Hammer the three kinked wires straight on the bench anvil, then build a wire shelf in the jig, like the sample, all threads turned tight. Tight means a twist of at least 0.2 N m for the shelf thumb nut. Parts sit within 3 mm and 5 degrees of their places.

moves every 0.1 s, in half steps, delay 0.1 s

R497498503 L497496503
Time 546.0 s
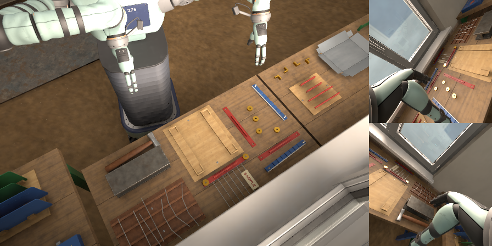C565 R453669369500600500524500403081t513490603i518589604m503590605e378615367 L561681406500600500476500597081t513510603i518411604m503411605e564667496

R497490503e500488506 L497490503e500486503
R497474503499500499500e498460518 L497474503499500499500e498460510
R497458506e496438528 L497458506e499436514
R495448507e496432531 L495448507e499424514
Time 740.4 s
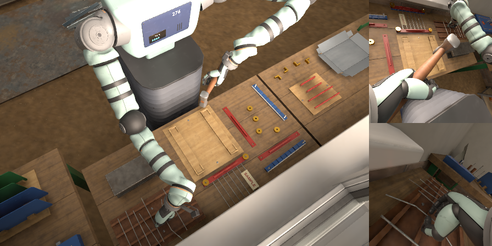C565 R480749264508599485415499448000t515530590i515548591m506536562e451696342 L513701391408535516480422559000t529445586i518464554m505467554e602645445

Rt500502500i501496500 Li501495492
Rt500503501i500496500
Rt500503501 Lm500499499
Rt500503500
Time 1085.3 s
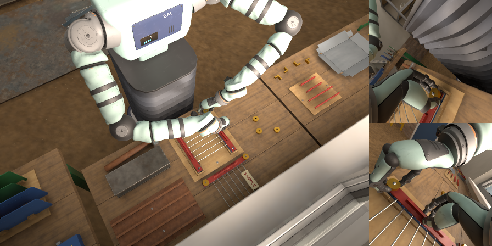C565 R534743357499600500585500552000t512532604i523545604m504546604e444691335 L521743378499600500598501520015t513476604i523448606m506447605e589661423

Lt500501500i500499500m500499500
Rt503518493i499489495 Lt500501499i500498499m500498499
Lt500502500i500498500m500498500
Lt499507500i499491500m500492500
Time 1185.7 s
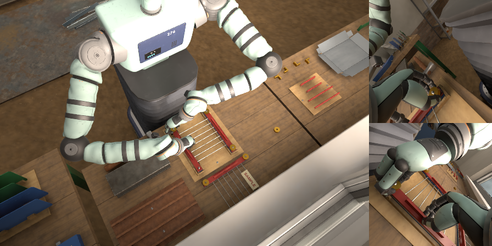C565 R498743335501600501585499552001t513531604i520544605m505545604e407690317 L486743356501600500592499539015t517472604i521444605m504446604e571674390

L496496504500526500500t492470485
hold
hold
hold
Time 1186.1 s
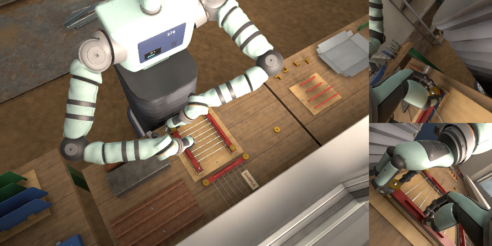C565 R498743335501600501585499552001t513531604i520544605m505544604e407690317 L486743356501600499596499529015t517472604i521444605m504446604e570671388

hold
Lt491470484
hold
hold
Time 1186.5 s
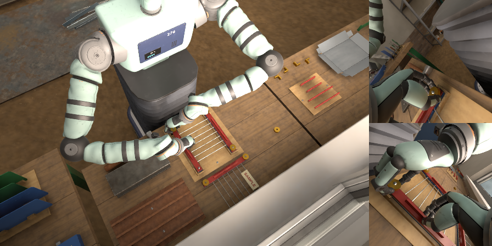C565 R498743335501600501585499552001t513531604i520544605m505544604e407690317 L486743356501600499596499529015t517473604i521444605m504446604e570671388

Lt494475489i498512496m501508497
Lt496492497i499504499m501503499
Lt500501500i500499500m500499500
Lt500501500i500499500
L497496506t499501500i500498500m500498500
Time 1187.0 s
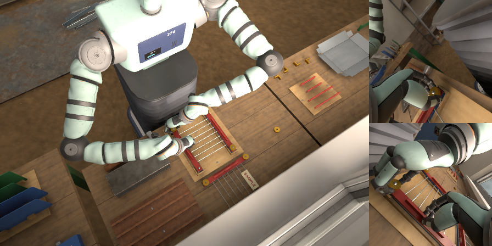C565 R498743335501600501585499552001t513531604i520544605m505545604e407690317 L485743356501600499596499529019t518475604i521443605m503445605e570671388

Lt499501500i500497500m500498500
Lt499506500i500494500m500494500
Lt497509499m501492500
Lt496508500i499498500m501495500
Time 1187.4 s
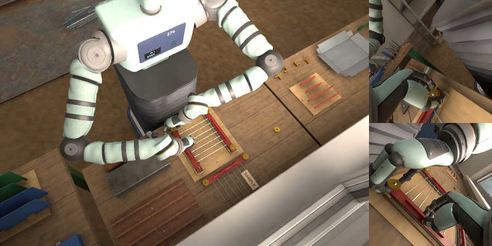C565 R498743335501600501585499552001t513531604i520544605m505545604e407690317 L485742356501600500596499528024t517477605i521439605m503442605e570671388

Rt501519492i497490496m499493496 Lt497504500m501499500
L500498503500494500500t498501500
L500498503500462500500
L500498503500428500500
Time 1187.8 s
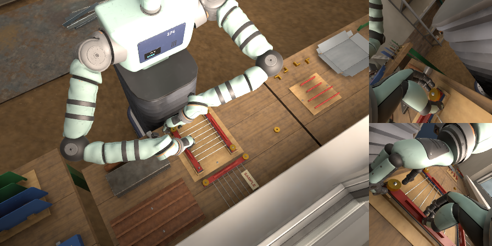C565 R498743336501600501585499552001t513531604i520544605m504545604e407690317 L485742356501600500594499534035t513484604i520437605m505438605e571674389

L500498503499412501500
L500496500499408501500
L500496500499408501500
L499498501497408500500
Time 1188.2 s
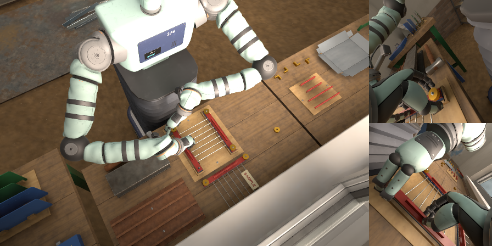C565 R498743336501600501585499552001t513531604i519544605m504545604e407690317 L485742356500600501561499579034t513484604i520437605m505438605e570688395

L500498503497408500500
L500498503497414500500
L500496503499448499500
L500498503500482497500
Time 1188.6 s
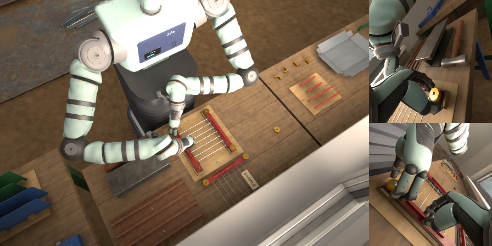C565 R498743336501600501585499552001t513531604i519544605m504545604e407690317 L485742356499600499497501600034t513484604i520437605m505438605e557706399

hold
L500498503
hold
hold
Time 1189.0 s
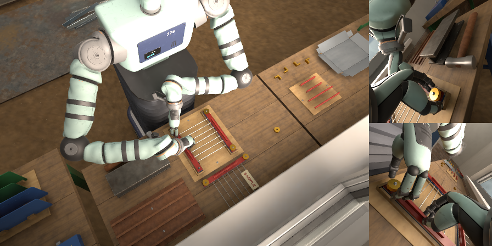C565 R498743336501600501585499552001t513531604i519544605m504545604e407690317 L485742356500600500489501599034t513484604i520437605m505438605e554708399

hold
Lm501499500
Lt500496500i500504500m501504500
hold
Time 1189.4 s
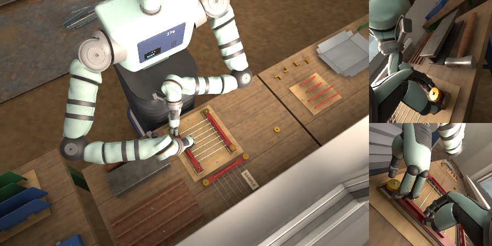C565 R498743336501600501585499552001t513531604i519544605m504545604e407690317 L485742356500600500489500599034t513484604i520437605m505438605e554708399

Lt500496500i500504500
Lt500496500i500504500m500504500
Li500504500m500504500
Lt499497500i500504500
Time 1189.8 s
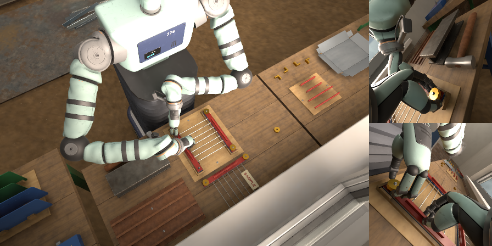C565 R498743336501600501585499552001t513531604i519544605m504545604e407690317 L485742356500600500489500599025t513480604i520442605m506442605e554708399

Lt499497500i500505500m500504500
Lt500499500i500499500m500504500
Lt501493498i499504499m500502499
Lt502481494i498510497m499507497
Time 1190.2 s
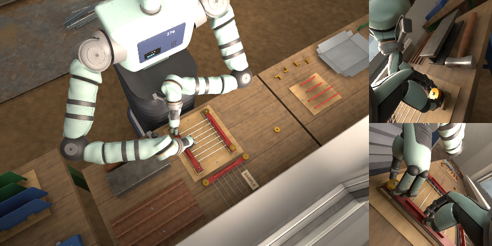C565 R498743336501600501585499552001t513531604i519544605m504545604e407690317 L485742356500600500489501599020t513478604i520444606m506446605e554708399

Lt502478492i498512496m499509496
hold
L501496501499510501500t503479493i498513496m500510496
L501496501499524501500e529470487
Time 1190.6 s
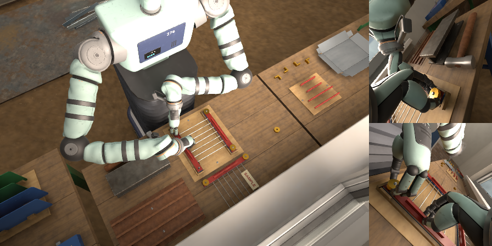C565 R498743336501600501585499552001t513531604i519544605m504545604e407690317 L485742356500600500489500599017t512475604i520445605m505446605e554708399

L499498501500540500500
L499498501501554499500
L500496503500546500500t501476490i499515495m500510496
Lt499473488i499517494m500511495
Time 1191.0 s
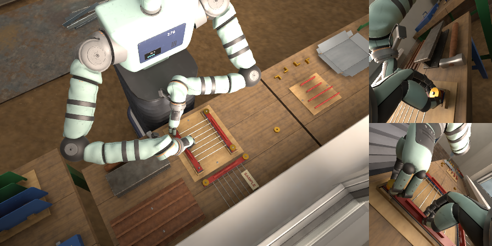C565 R498743336501600501585499552001t513531604i519544605m504545604e407690317 L485742356501600499518501598017t516475604i519445605m505448604e562700397

L497496503501506501500t498470486i498519493m499512494
Lt497471487i498519493
hold
Lt496471487
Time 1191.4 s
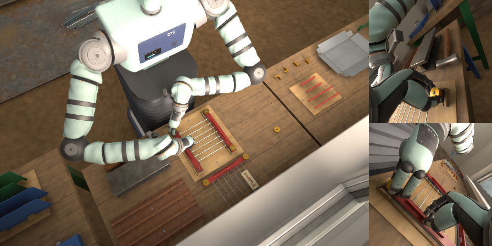C565 R498743336501600501585499552001t513531604i519544605m504545604e407690317 L486742356500600500527500596015t518475604i519444606m504449604e565698397

hold
hold
Rt500519493
hold
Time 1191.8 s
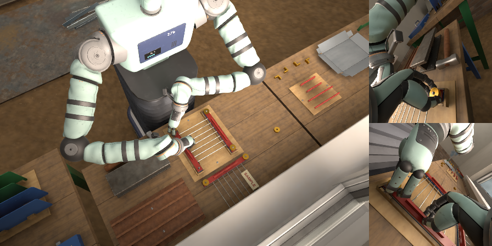C565 R498743336501600501585499552001t513531604i519544605m504545604e407690317 L485742356500600500527500596015t516474604i521445605m503449604e565698397

Lt496471486
hold
hold
L499496501500518500500
